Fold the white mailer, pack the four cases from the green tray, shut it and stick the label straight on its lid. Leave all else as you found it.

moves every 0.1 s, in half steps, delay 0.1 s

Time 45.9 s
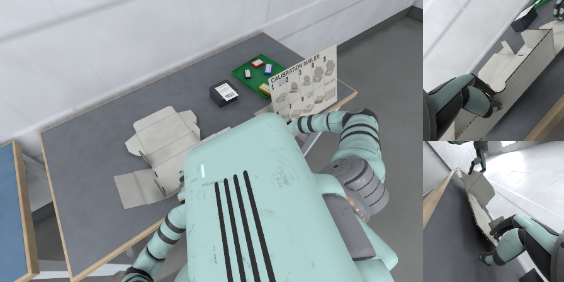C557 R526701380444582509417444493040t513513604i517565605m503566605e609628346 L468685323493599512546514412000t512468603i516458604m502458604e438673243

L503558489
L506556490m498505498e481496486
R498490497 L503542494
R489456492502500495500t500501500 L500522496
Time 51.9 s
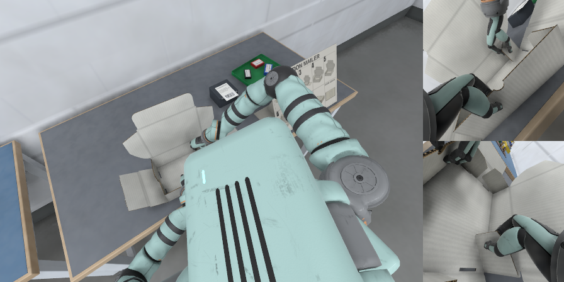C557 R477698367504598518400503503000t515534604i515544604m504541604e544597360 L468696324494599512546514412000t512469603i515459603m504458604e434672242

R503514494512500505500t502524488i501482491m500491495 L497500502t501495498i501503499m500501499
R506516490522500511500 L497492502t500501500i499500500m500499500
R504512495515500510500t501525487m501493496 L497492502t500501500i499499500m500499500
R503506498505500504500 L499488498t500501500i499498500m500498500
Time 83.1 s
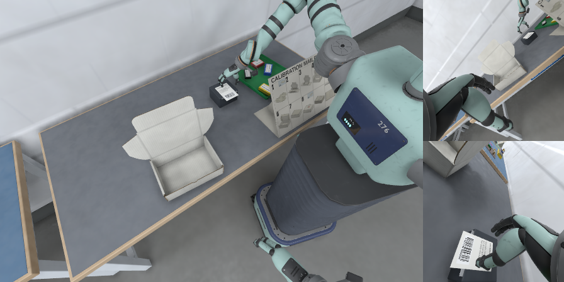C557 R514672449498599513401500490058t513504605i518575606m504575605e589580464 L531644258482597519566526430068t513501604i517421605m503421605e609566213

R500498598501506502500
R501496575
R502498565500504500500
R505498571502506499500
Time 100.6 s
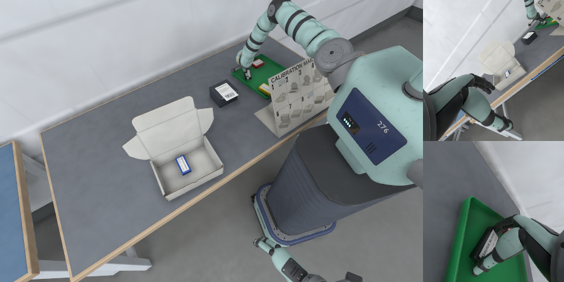C557 R545704504528596500499500600076t513493604i518581605m503580605e562596461 L531644258482597518566525430068t513501604i517421605m503421605e609566213

Rt501520503i499488501m500495500
Rt501519502i499486500m500493500
R502494499
R502486499
R502472499t500519502
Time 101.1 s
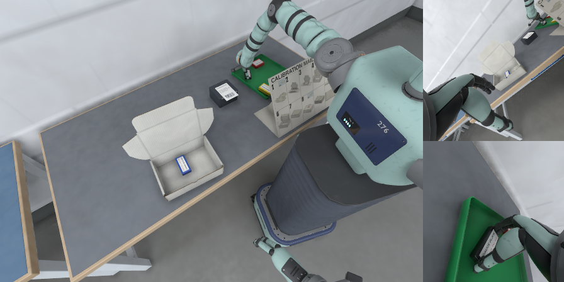C557 R545704504528596500499500600071t513496605i517579605m503580605e562596461 L531644258482597518566525430068t513501604i517421605m503421605e609566213

R503448501
R503430498
R503422498
R502428499
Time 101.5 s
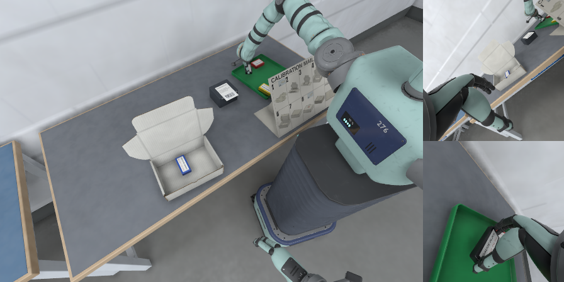C557 R545692504528596500499500600071t513496605i517579605m503580605e569589463 L531644258482597518566525430068t513501604i517421605m503421605e609566213

R502454499
hold
hold
hold
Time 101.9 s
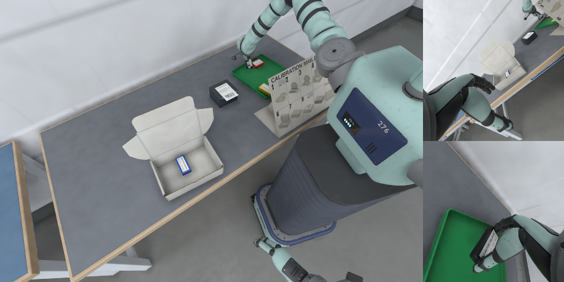C557 R545685504528596500499500600071t513496605i517579605m503580605e575583463 L531644258482597518566526430068t513501604i517421605m503421605e609566213

R489482451500488500500
R475470402500476500500
R471464386500472500500
R467466383500472500500
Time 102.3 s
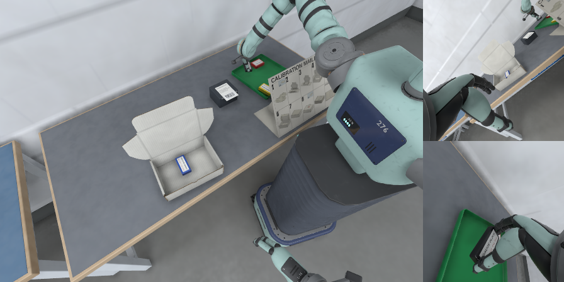C557 R541681491528596504488500599071t513496605i517579605m503580605e578581463 L531644259482597518566525430068t513501604i517421605m503421605e609566213

R468468385500472500500
R466468386498470501500t499518502i500486501
R468470385497470499500
R469472382499468498500
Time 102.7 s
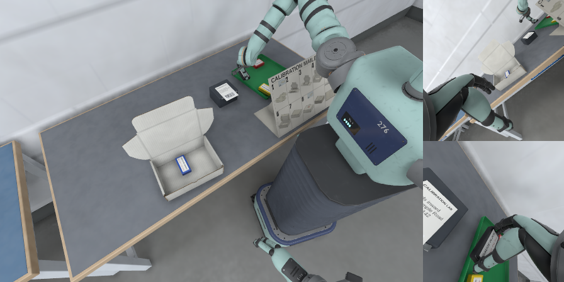C557 R533675466526596510466499594071t512496605i518579605m503580605e579579463 L531644258482597518566525430068t513501604i517421605m503421605e609566213

R470476381499464498500
R473482382500460500500
R473488382498456501500
R475492381497452499500e427518472
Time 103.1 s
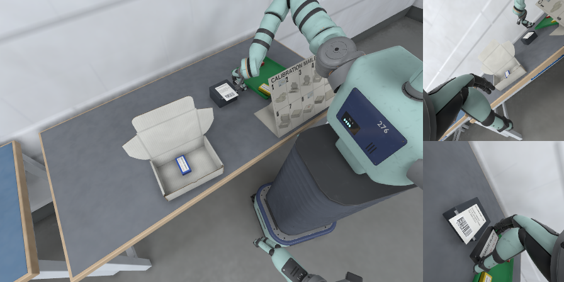C557 R526670441522596518441499580071t512496605i518579606m503580605e570583462 L531644258482597518566525430068t513501604i517421605m503421605e609566213

R477494380499450498500e422522468
R477494380500448500500e420522460
R478498382498448501500
R475496381498446501500
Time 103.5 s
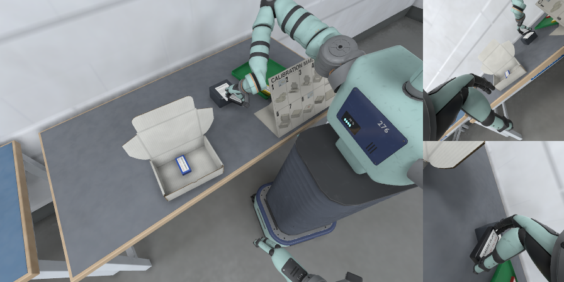C557 R520670415515596525415499552071t512496605i518579606m503580605e553588455 L531644258482597518566525430068t513501604i517421605m503421605e609566213

R473498382499448498500
R470500384499450498500
R461500389498454501500
R449500393498458501500
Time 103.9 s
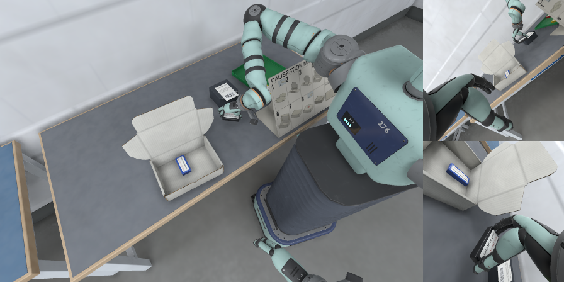C557 R512670389505596529401500516071t512496605i518579606m503580605e537593442 L531644258482597518566525430068t513501604i517421605m503421605e609566213

R437502400497464499500
R429504407497468499500t501518502e463516438
R422506410497470502500e468518438
R417504413497474502500e472520442
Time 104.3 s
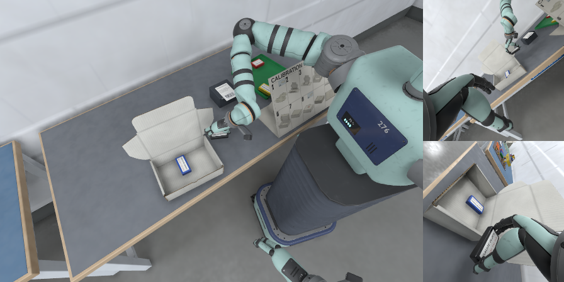C557 R498671367498596529401501489071t512496605i518579606m503580605e527598428 L531644258482597518566526430068t513501604i517421605m503421605e609566213

R416504416498474501500e476522440
R417506418498474501500e478524437
R417504418497476502500e482524430
R416506419497476502500
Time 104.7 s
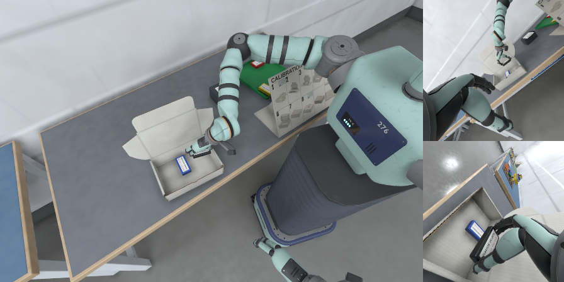C557 R479673349493596528405501470071t512496605i518579606m503580605e521602413 L531644258482597519566526430068t513501604i517421605m503421605e610566213

R419512421497476502500
R427528431497478502500
R452554456497484504500
R479582482
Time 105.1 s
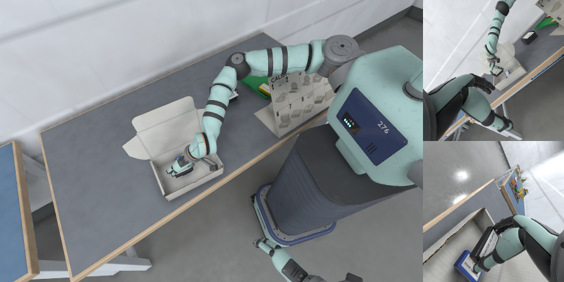C557 R462679332488596526411501455071t512496605i518579606m503580605e519609396 L531644258482597519566526430068t513501604i517421605m503421605e610566213

R493594499
R499592507498500501500e514558472
R501576506e515546473
R501554506e513536479
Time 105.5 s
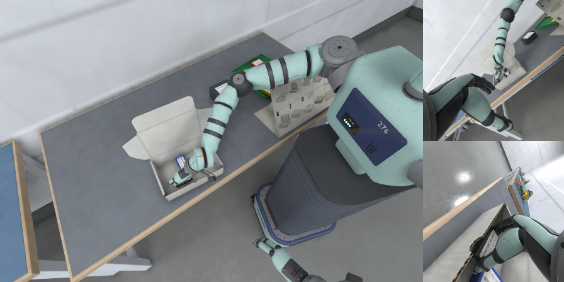C557 R461699330488596526412501453071t512496605i518579606m503580605e521621388 L531644258482597519566526430068t513501604i517421605m503421605e610566213

R501528506
hold
hold
hold
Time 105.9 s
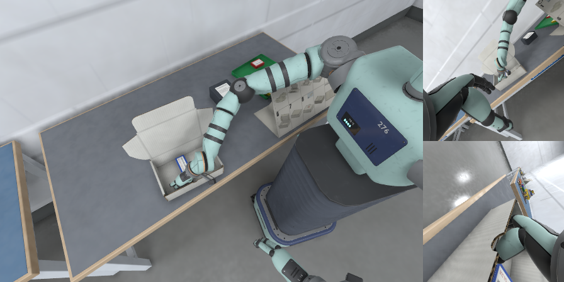C557 R461704330487596525412500453071t512496605i518579606m503580605e523626386 L531644258482597519566526430068t513501604i517421605m503421605e610566213

hold
hold
R501498506
hold
R500496504
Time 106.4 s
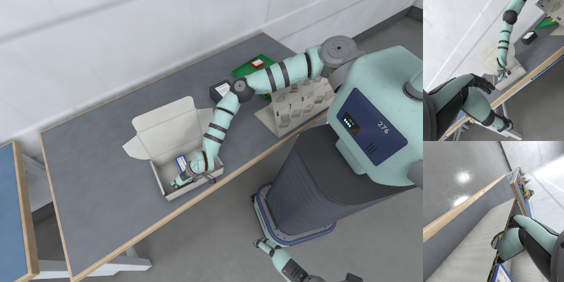C557 R460704331487596525412500453071t512496605i518579606m503580605e523626386 L531644258482597519566526430068t513501604i517421605m503421605e610566213

hold
Rt502517502
R502498503t501513502i499489500m500495500
Rt500504501i500496500m500498500
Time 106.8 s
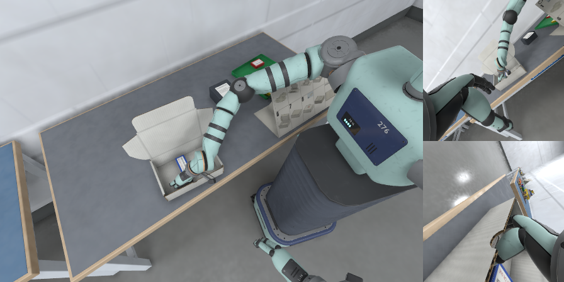C557 R460704331487596525412500453071t513496605i518579606m503580605e523626386 L531644258482597519566526430068t513501604i517421605m503421605e610566213

Rt499500500i500501500m500501500
Rt499499500i500502500m500502500
Rt500499500i500502500m500502500
Ri500502500m500503500
Rt500498499i500502500m500503500
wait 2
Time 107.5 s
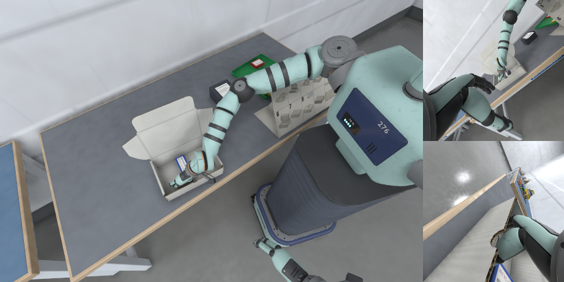C557 R460704331487596525411500454077t512493604i518583605m503583605e523626386 L531644258482597519566526430068t513501604i517421605m503421605e610566213

Ri500503500m500503500
Rt500501501
Rt500501501i500503500
hold
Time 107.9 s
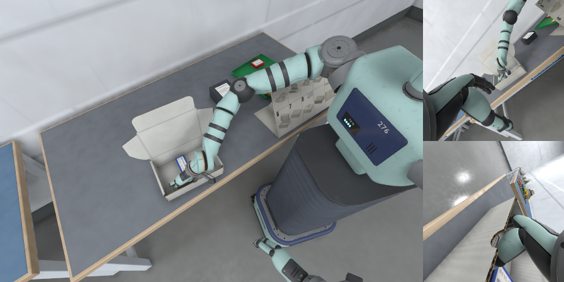C557 R460704331487596525411500453081t512492604i518586605m503586605e523626386 L531644258482597519566526430068t513501604i517421605m503421605e610566213

Rt501500500
R503490501
R503452501
R501410502
